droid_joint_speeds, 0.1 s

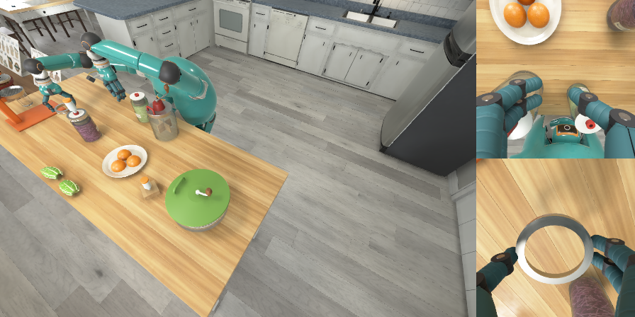R joints 108 73 -59 75 94 -107 -128, 579 -346 120, 1 -1 -100, -92 40 -1, 84, tips 0 -53 146, 12 49 146, -12 48 146. L joints 153 52 -86 83 -51 104 -22, 440 57 285, 1 0 -100, 0 -100 0, 32, tips 0 25 145, 12 -24 147, -12 -24 146. Torso joints 401. Base. Camera 821 987 854, -55 -33 -77, -56 83 5

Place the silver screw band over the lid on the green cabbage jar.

[0.50, 0.24, -0.37, 0.77, 0.54, 0.06, -0.25, 0.45, 0.000, 0.000, 0.000, 0.000, 0.000, 0.000, 0.000, 0.000, 0.000, 0.01, -0.01, 0.02, -0.03, 0.00, 0.03, 0.00, 0.75, 0.000, 0.000, 0.000, 0.000, 0.000, 0.000, 0.000, 0.000, 0.000, -0.007, 0.000, 0.000, 0.00]
